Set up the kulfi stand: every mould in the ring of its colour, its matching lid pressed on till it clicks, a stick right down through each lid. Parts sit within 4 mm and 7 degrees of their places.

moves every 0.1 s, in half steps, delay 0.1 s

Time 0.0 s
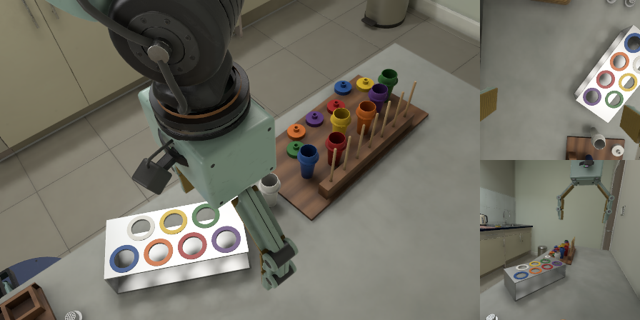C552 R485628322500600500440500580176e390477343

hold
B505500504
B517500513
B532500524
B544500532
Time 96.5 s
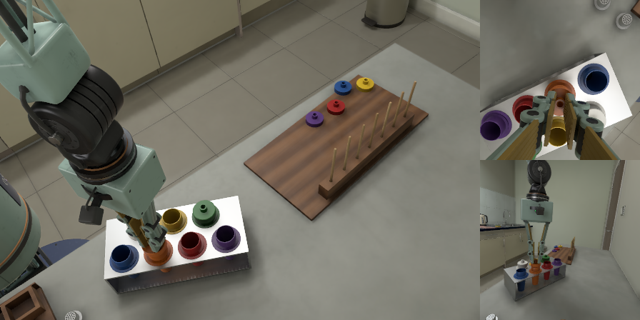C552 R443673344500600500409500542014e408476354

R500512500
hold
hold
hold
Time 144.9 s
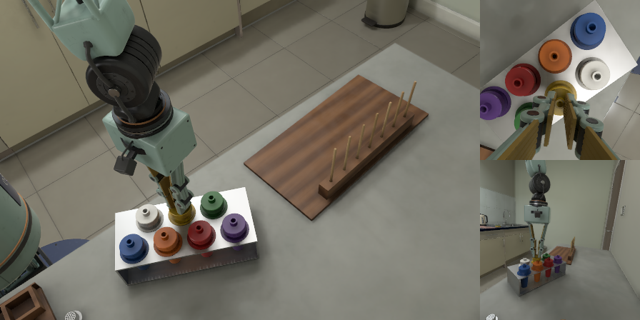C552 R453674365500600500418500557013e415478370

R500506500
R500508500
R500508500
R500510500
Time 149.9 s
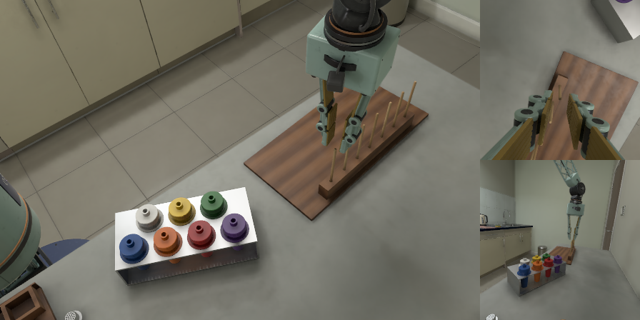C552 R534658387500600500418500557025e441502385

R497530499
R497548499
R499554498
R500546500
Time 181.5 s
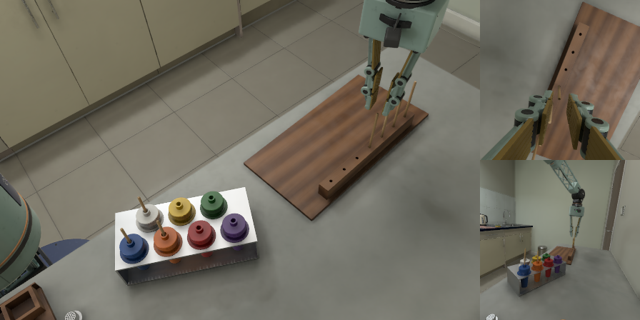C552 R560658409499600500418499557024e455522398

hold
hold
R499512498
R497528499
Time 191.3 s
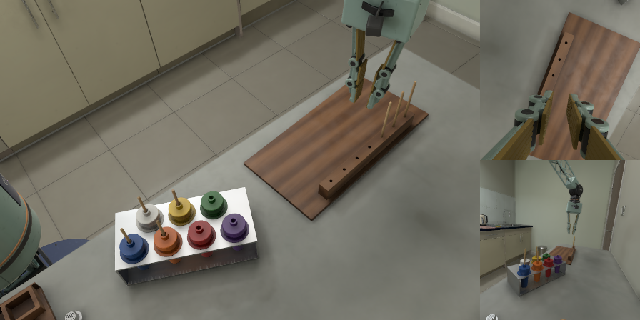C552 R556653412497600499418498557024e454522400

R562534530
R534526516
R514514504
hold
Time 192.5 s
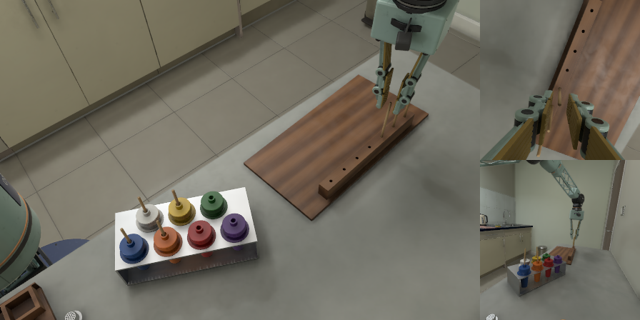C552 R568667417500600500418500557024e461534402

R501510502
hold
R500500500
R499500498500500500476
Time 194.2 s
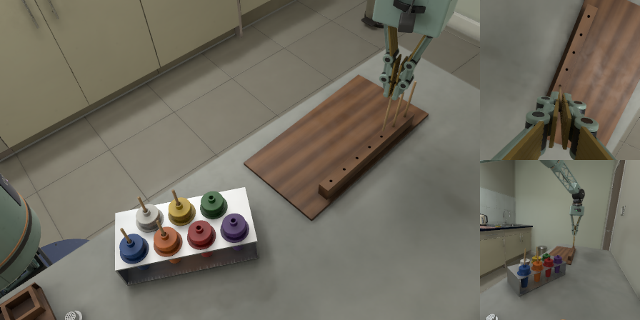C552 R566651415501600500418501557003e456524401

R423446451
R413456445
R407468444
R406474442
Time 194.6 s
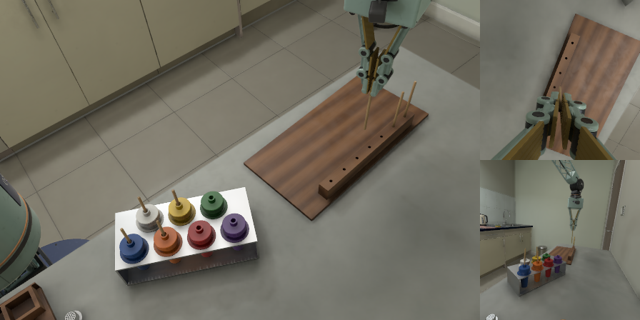C552 R548642404503600501418502557003e441503394

R406478442
R405482440
R405484438
R403488439
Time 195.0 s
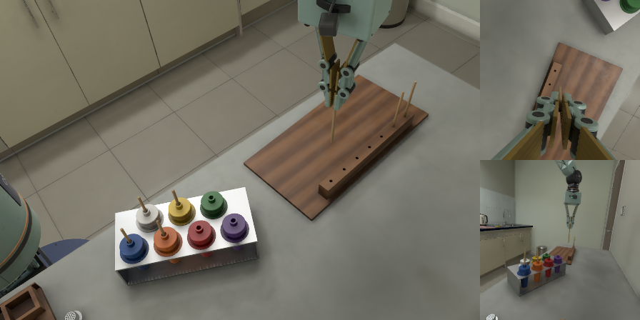C552 R530638393503600501418502557003e431491389

R404490441
R405492440
R405494440
R405496438
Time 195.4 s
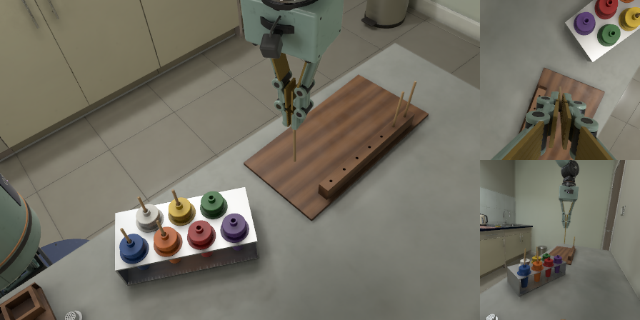C552 R507636379502600501418501557003e414477380

R403498439
R403500439
R405502440
R405502440
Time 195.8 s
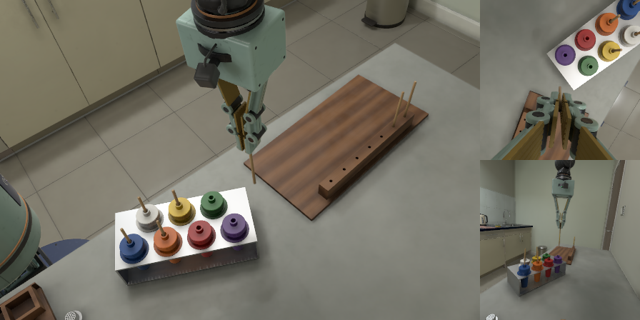C552 R489635368502600501418501557003e404470375

R405506440
R410512444
R430518456
R454518470
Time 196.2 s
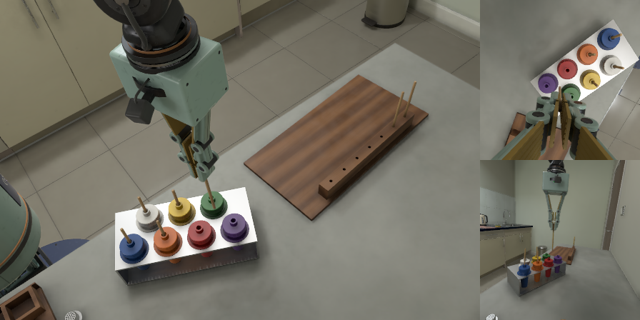C552 R468637355502600501418501557003e391464368

R481512486
R495506496
hold
hold
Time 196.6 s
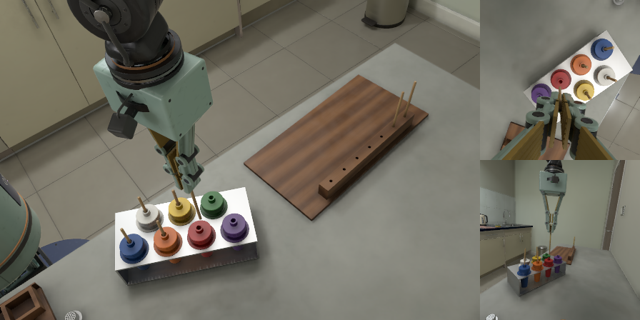C552 R466639353500600500418500557003e391464368

R496510493
R492520486
R493522488
R495518496
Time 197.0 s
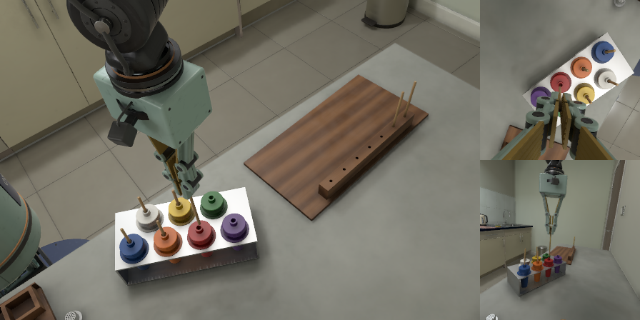C552 R465642351500600501418500557003e393465366

R500520500
R500526500498500501500
R500540500
R500556500
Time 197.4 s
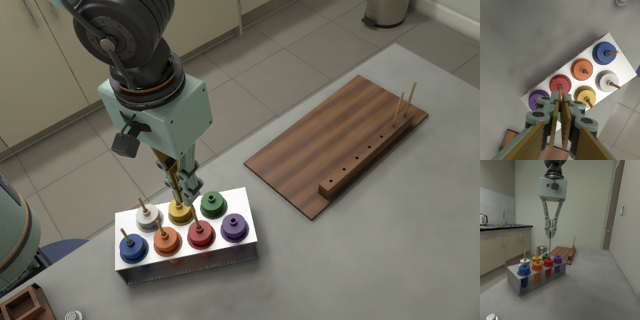C552 R464648351499600500418500557003e398468365

R500570500
R500570500
R500562500
R500552500
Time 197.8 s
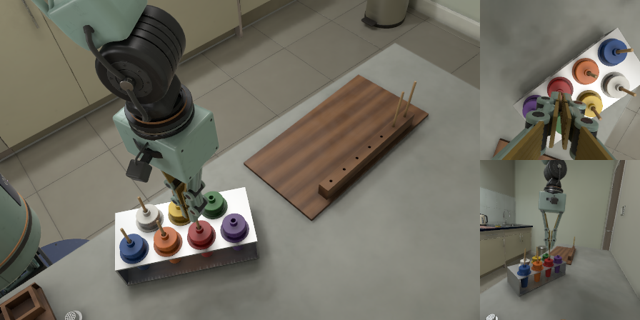C552 R464663351499600500418499557003e409475363

R500534500
R500522500
R500510500
R500508500
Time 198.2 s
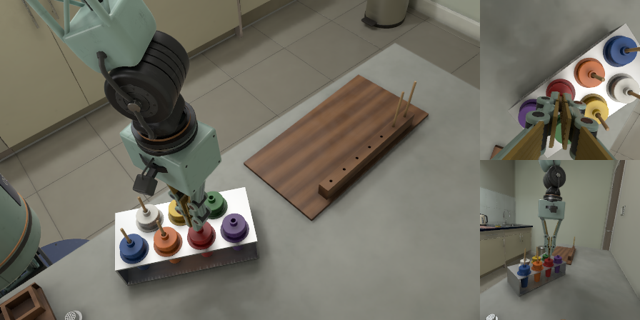C552 R465668351500600500418500557003e413478362

hold
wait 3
R500500500500500500518
hold
hold
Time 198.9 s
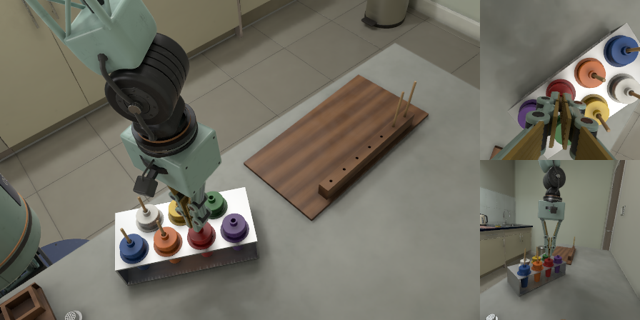C552 R465669351500600500418500557004e413478362

hold
hold
hold
R500490500
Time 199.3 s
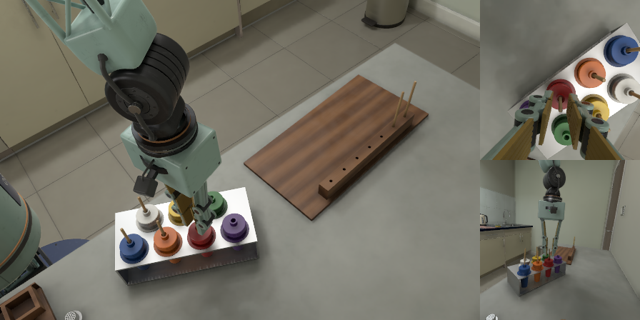C552 R464669351500600500418500557024e413478362

R500468500
R501442502
R506420503
R525428516
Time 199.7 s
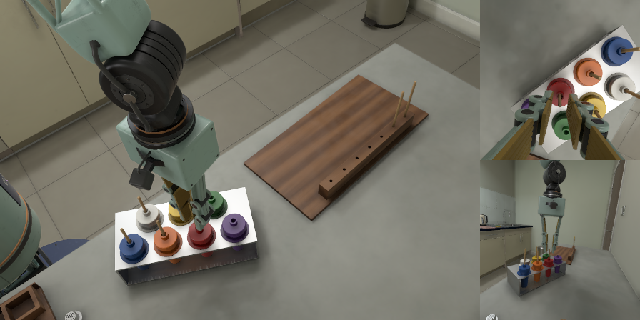C552 R465662351500600500418500557024e408474363

R553456535
R578486551
R589498558
R593500561
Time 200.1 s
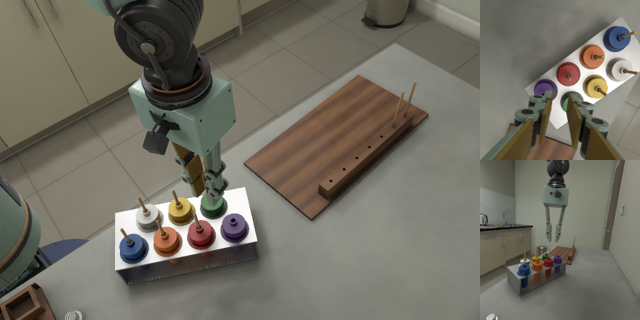C552 R474652358500600500418500557024e405472369

R595502562
R595504562
R596502563
R596502563
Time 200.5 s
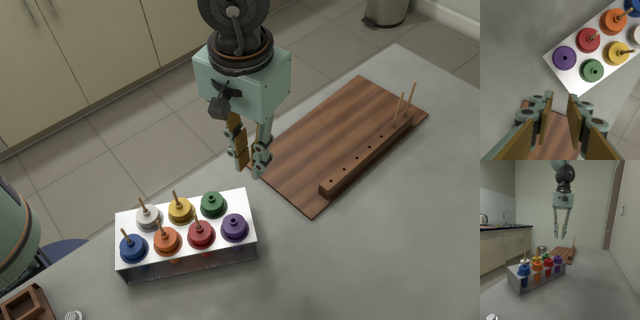C552 R497652372498600499418499557024e419481378

R595502562
R595504562
R595504562
R595502562
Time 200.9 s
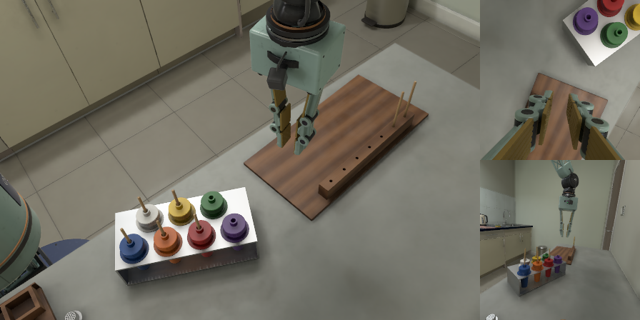C552 R517651385498600499418499557024e431491385

R595502562
R595502562
R595504562
R595504562
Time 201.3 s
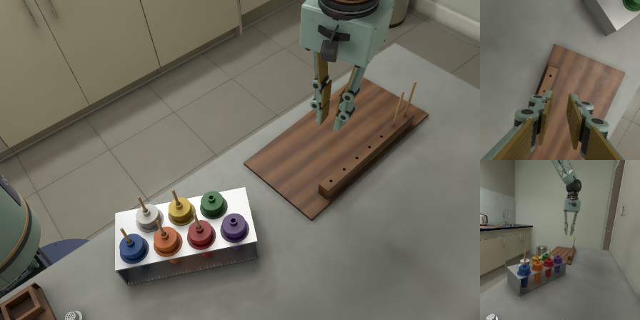C552 R537651398498600499418499557024e442504392

R595504562
R595506562
R596508563
R595516562
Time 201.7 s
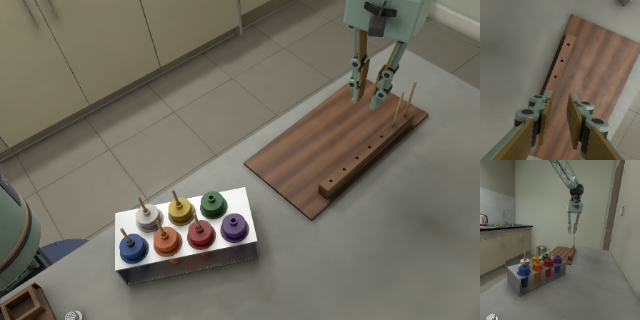C552 R557652411498600499418499557024e454521400

R592522559
R577528549
R553532535
R531526519
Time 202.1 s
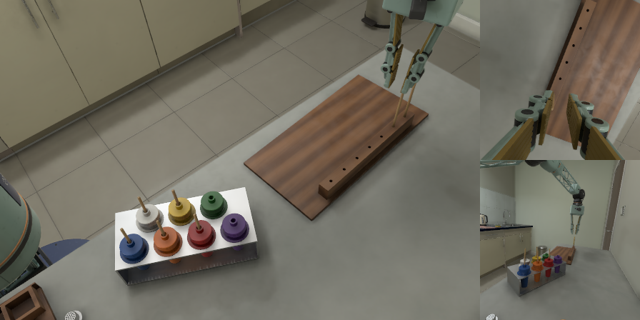C552 R574656423497600499418498557024e464542406

R514514508
hold
hold
hold
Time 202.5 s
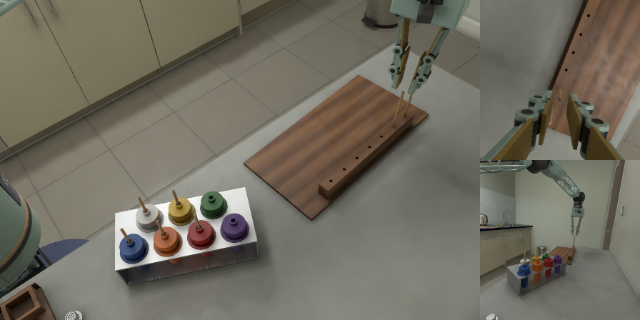C552 R576658424499600500418500557024e464543406

R500514500501500497500
R500530500
R500548500
R501554502
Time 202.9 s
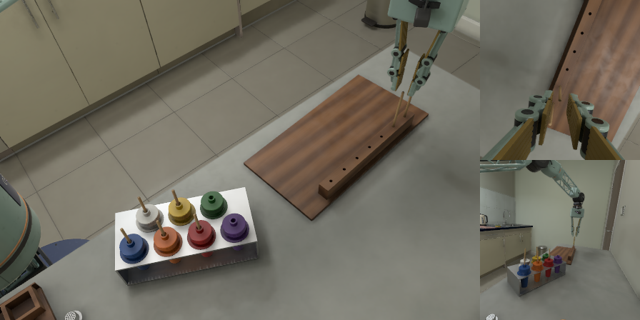C552 R576662424500600500418500557024e465544406

R501544502
R500528500
R500514500
hold
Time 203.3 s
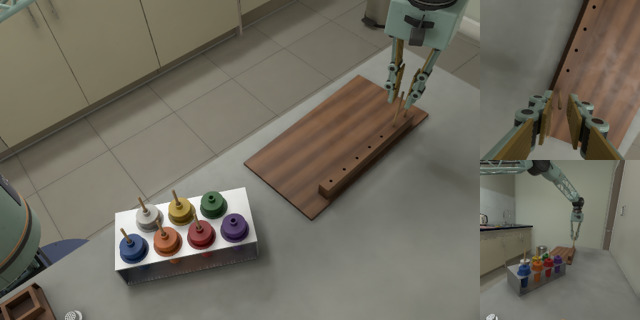C552 R577671424500600500418500557024e466547406

hold
R500500500500500500476
hold
hold
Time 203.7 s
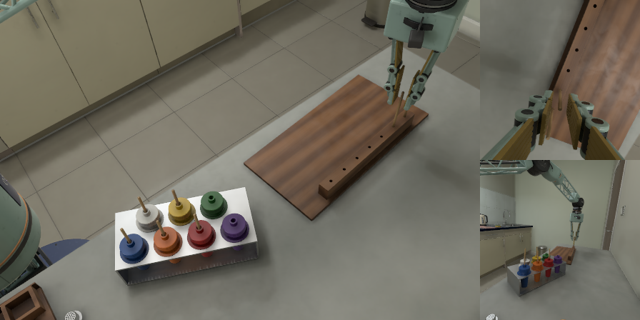C552 R577671424500600500418500557023e466547406

hold
hold
hold
hold
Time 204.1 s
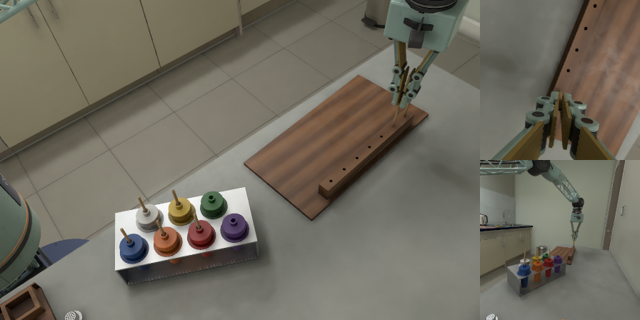C552 R577671424501600500418500557004e466547406

hold
R500478500
R499452498
R497420499
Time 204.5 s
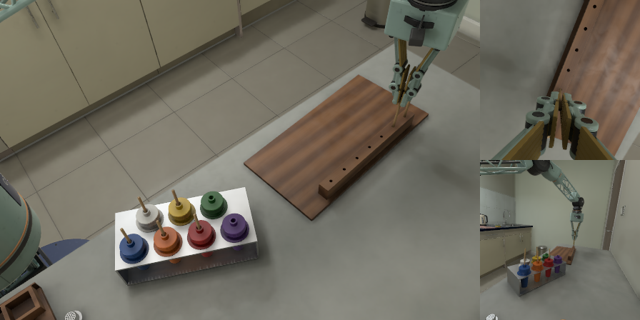C552 R577668424501600500418501557004e466546406

R494406497
R471408484
R445424471
R421446459
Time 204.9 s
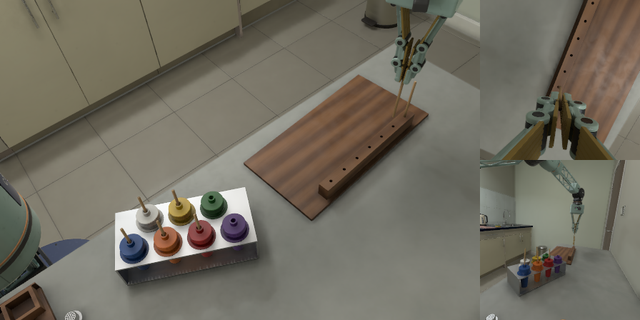C552 R571648421502600500418501557004e458529404

R409456454
R404466450
R404472450
R403478448
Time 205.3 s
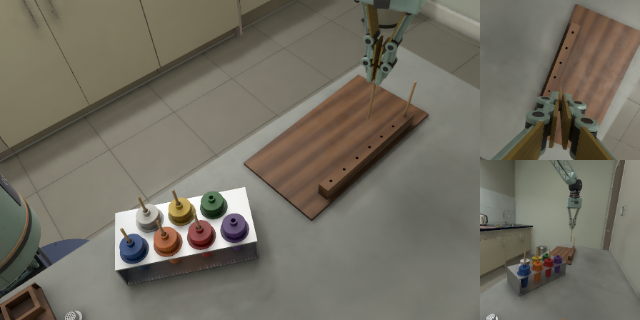C552 R551641411503600501418502557004e442505398

R404480450
R401484449
R401488449
R401490449
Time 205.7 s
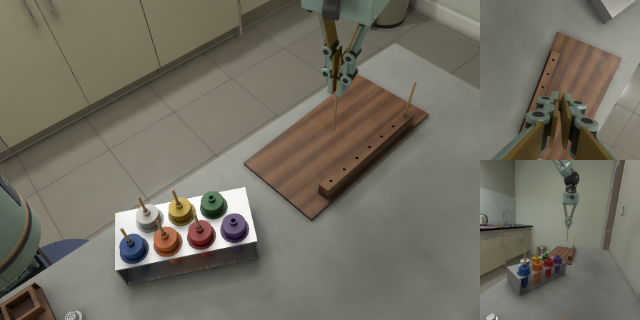C552 R530637400503600501418502557004e428489391

R403492448
R403492448
R401494449
R401498449
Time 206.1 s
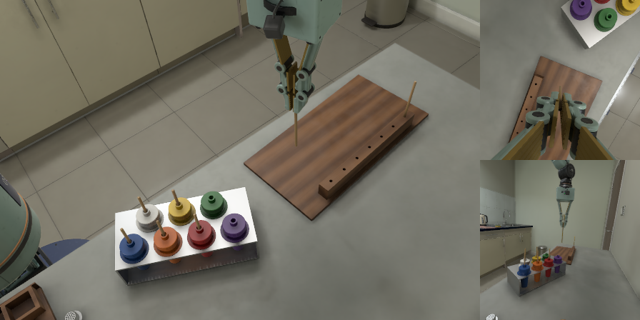C552 R509636390503600501418502557004e414477386

R400500447
R402500447
R403500448
R404506450
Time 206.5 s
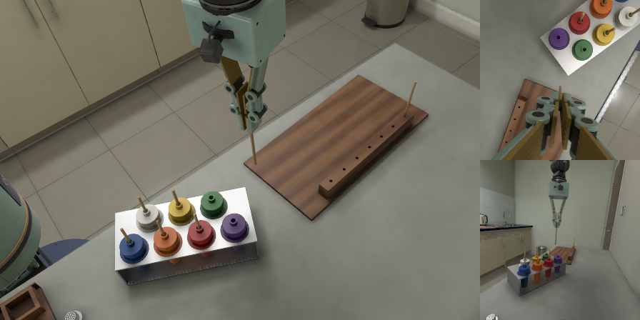C552 R490635380503600501418502557004e404470381

R410512452
R429516462
R454516475
R480512488
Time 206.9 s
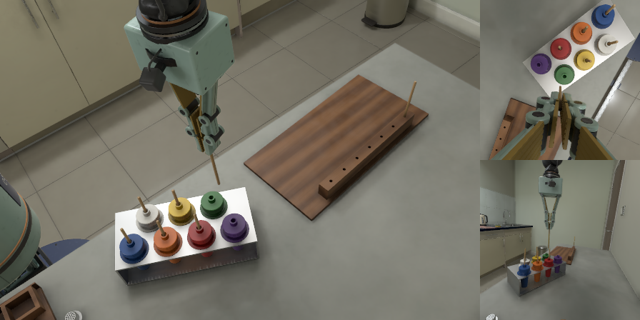C552 R472638371502600501418501557004e393464376

R495506496
hold
hold
R496512493
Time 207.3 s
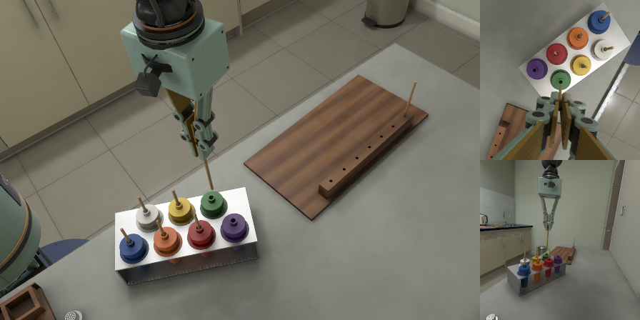C552 R471639370500600500418500557004e394465376

R492522486
R494524489
R498518496
R500518500
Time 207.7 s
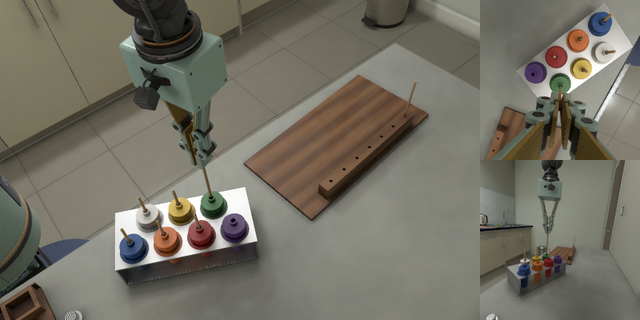C552 R470643368500600501418500557004e396466375

R500526500
R500540500
R501556502
R500568500
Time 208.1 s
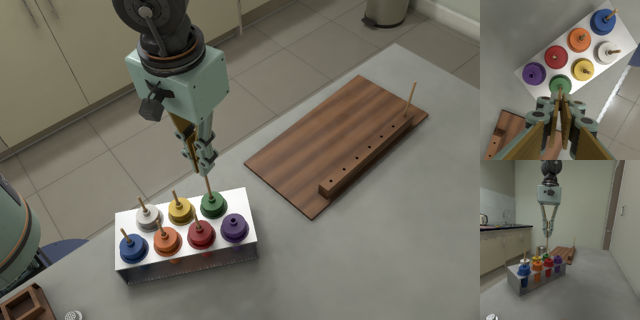C552 R470652368500600500418500557004e403470374

R500572500
R500564500
R500552500
R498534501
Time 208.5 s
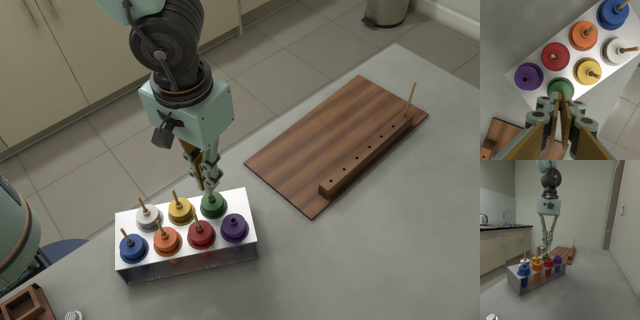C552 R470666368500600500418500557004e414477373

R500520500
R500510500
R500508500
hold
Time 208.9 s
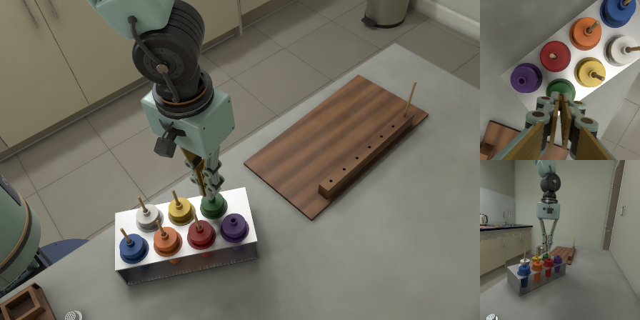C552 R470669368500600500418500557004e416479373

hold
hold
R500502500500500500518
hold
hold
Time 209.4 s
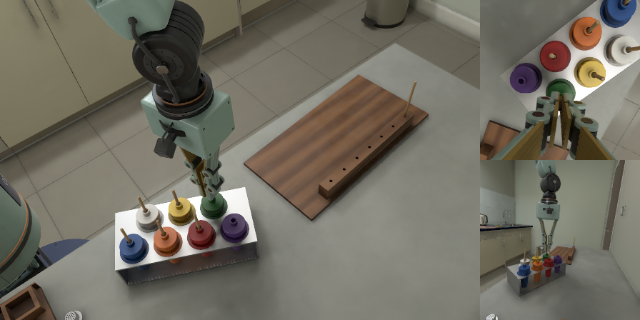C552 R470669368501600500418501557004e416479373

R500500500
hold
hold
R500488500
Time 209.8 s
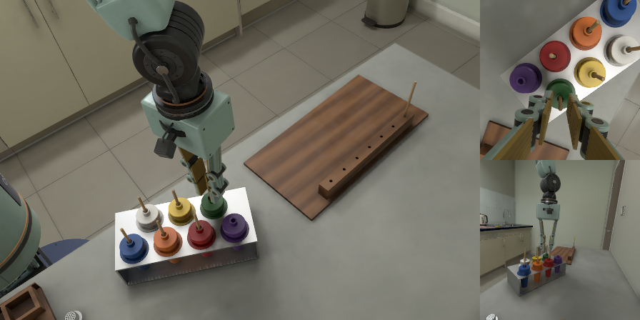C552 R470669368501600500418501557024e416479373

R500468500
R500442500
R503422501
R520428512
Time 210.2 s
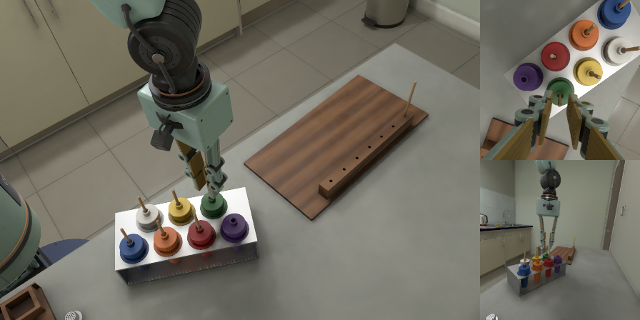C552 R470660368501600500418501557024e407473374

R549456528
R578484542
R593498549
R598502553
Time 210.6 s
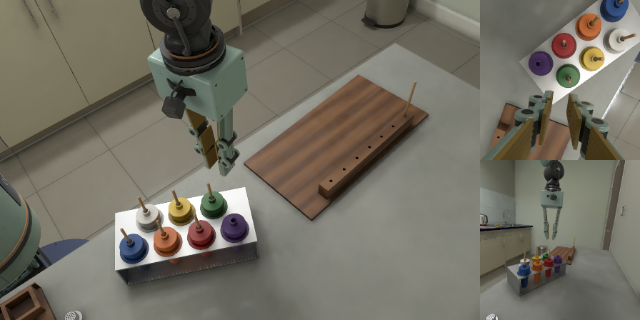C552 R482651375500600500418500557024e411475379

R601504554
R598502553
R598502553
R600502553
